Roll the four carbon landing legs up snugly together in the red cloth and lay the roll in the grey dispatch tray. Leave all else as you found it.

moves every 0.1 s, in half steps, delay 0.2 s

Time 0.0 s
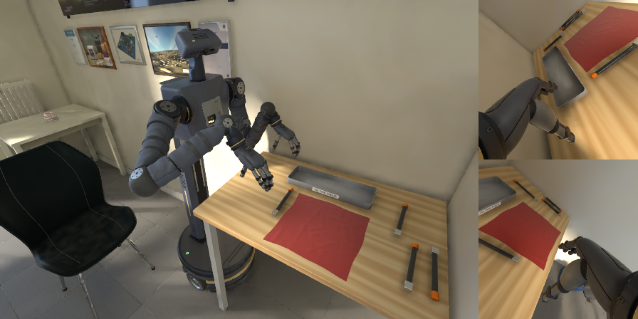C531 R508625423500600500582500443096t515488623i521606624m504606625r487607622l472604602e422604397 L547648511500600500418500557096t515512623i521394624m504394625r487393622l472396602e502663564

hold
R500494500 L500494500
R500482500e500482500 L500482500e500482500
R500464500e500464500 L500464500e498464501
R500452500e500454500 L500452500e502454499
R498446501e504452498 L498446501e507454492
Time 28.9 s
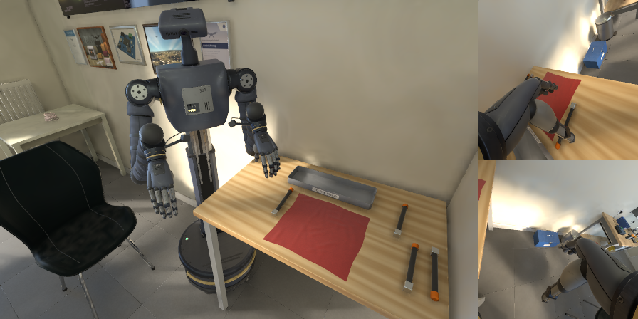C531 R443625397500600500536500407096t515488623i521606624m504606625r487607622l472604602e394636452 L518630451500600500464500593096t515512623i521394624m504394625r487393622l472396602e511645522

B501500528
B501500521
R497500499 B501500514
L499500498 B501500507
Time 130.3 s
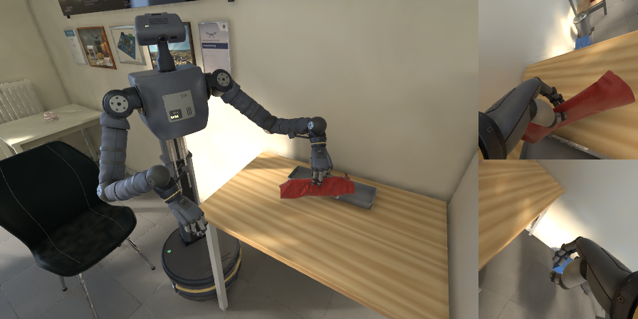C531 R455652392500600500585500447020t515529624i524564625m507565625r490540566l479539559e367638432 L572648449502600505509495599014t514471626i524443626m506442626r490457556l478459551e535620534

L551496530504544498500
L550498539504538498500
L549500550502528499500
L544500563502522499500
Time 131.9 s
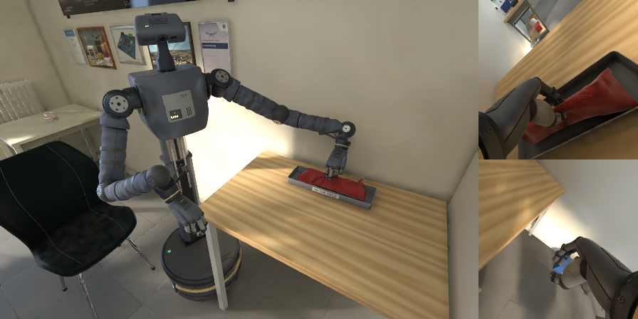C531 R455652392500600500585500447020t515529624i524564625m507565625r490540566l479539559e367638432 L595667477505600508557491582014t514471626i524443626m506442626r490457556l478459551e543607529

L500524500
L498514501
hold
hold
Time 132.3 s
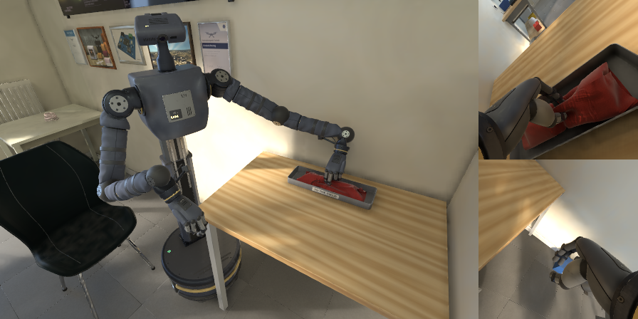C531 R455652392500600500585500447020t515529624i524564625m507565625r490540566l479539559e367638432 L595672477505600508557491582014t514471626i524443626m506442626r490457556l478459551e543607527

hold
L500500500
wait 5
Lt503476492i498509496m499509495r500500501l500500501
Lt502490497i500498499m500499498r500503503l501501503
Lt501503498i500490499m500490499r500502506l501502507
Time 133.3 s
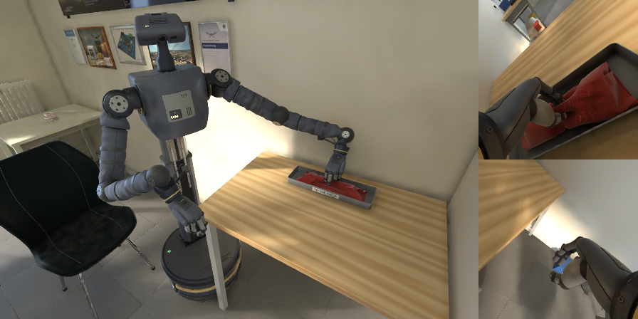C531 R455652392500600500585500447020t515529624i524564625m507565625r490540566l479539559e367638432 L595672477505600508557491582014t514471626i524443626m506442626r490457556l478459551e543608527

Lt501507499i500489499m500490499r500501508
Lt501509499i500490499m500491499r500500506
Lt500505500i500496500m500496500r500500504l500500502
Lt500501500m500499500
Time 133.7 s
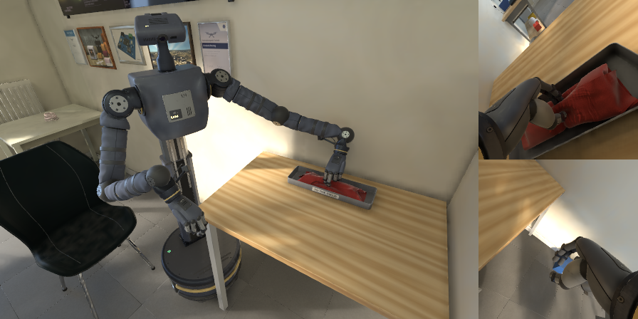C531 R455652392500600500585500447020t515529624i524564625m507565625r490540566l479539559e367638432 L595672477505600508557491582027t515474624i524432625m506432625r490460563l479461558e543608527

Lt500500501i500500501l500500501
L500494500
L500488500
L499470498
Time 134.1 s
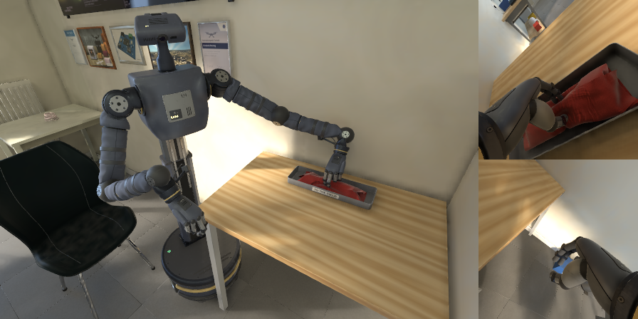C531 R455652392500600500585500447020t515529624i524564625m507565625r490540566l479539559e367638432 L595671477505600508557491582032t515477625i524429626m506430625r490460566l479461559e543608527

L497450497t500502499i500499499m500498500
L487442482498494501500t500506499i500494499m500494500
L476442461496484502500t500506500
L460452435496476502500m500496500
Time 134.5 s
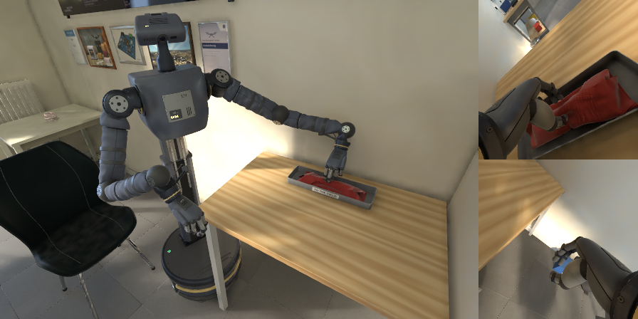C531 R455652392500600500585500447020t515529624i524564625m507565625r490540566l479539559e367638432 L594662475505600507556491583036t515479624i524428625m506427625r490460566l479461559e543608531

L447462417495470502500
L441470408495468502500
L443470407495466502500
L443470407495466502500
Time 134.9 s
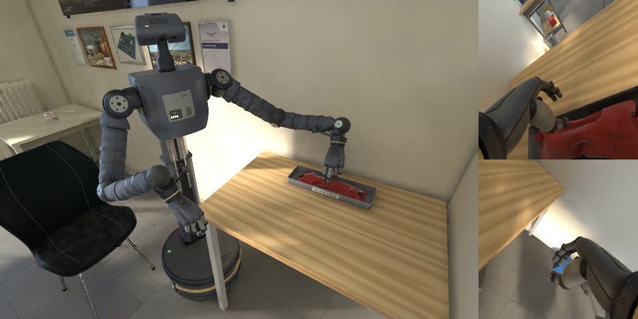C531 R455652392500600500585500447020t515529624i524564625m507565625r490540566l479539559e367638432 L584653459502600505538495592045t515483625i524423625m506423625r490460566l479461559e539613531

L444472411492466501500
L454476428494472501500
L466482449496480502500
L482490471
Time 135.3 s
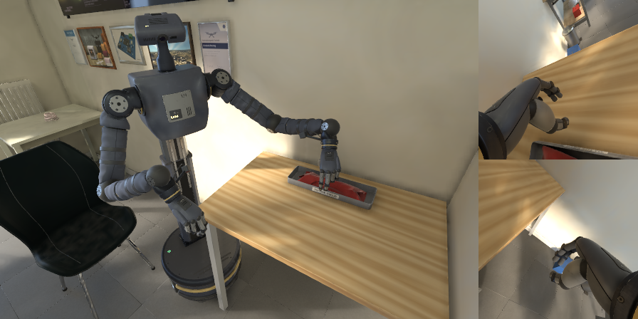C531 R455652392500600500585500447020t515529624i524564625m507565625r490540566l479539559e367638432 L573647440501600501515499599045t515483625i524423625m506423625r490460566l479461559e535618525

L495496489498496501500
hold
hold
hold
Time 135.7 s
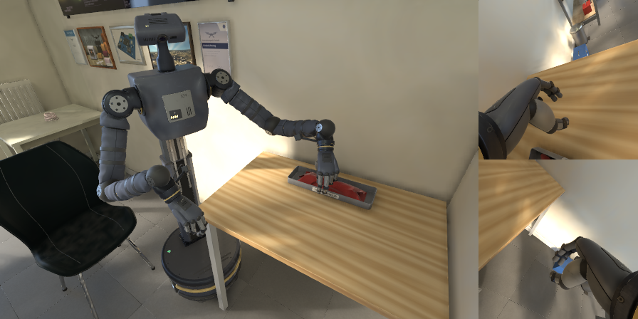C531 R455652392500600500585500447020t515529624i524564625m507565625r490540566l479539559e367638432 L571646436500600500510500600045t515483625i524423625m506423625r490460566l479461559e534619523

hold
hold
hold
hold
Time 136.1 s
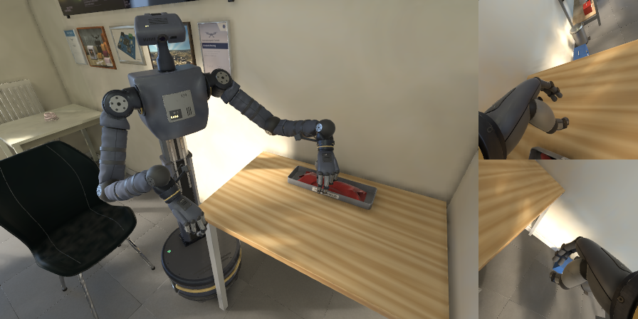C531 R455652392500600500585500447020t515529624i524564625m507565625r490540566l479539559e367638432 L571646436500600500510500600045t515483625i524423625m506423625r490460566l479461559e534619523

hold
hold
hold
hold
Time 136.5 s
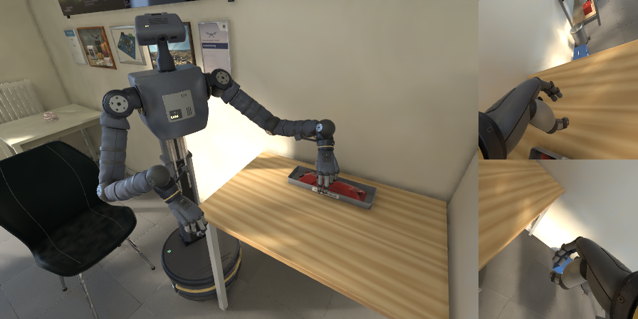C531 R455652392500600500585500447020t515529624i524564625m507565625r490540566l479539559e367638432 L571646436500600500510500600045t515483625i524423625m506423625r490460566l479461559e534619523

done
